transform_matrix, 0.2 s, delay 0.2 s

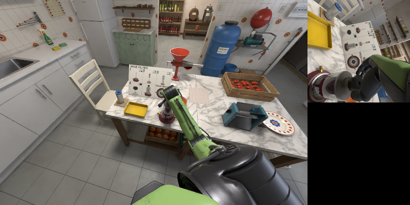R 549 -368 1023, 0 -47 -88, 100 -2 1, 44, tips 15 18 125, 24 77 125, 6 76 126, -10 41 57. Base. Camera 122 -34 1566, 61 -30 -74, -44 -90 0
matrix: 0.027 1.000 0.000 0.549 0.883 -0.024 -0.468 -0.368 -0.468 0.012 -0.884 1.023; gripper: 0.044; thumb: 0.015 0.018 0.125; index: 0.024 0.077 0.125; middle: 0.006 0.076 0.126; ring: -0.010 0.041 0.057
base: 0.000 0.000 0.000

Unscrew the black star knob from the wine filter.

matrix: 0.728 0.685 0.015 0.548 0.685 -0.728 -0.002 -0.371 0.010 0.012 -1.000 1.024; gripper: 0.045; thumb: 0.015 0.019 0.124; index: 0.024 0.075 0.125; middle: 0.006 0.076 0.125; ring: -0.010 0.041 0.065
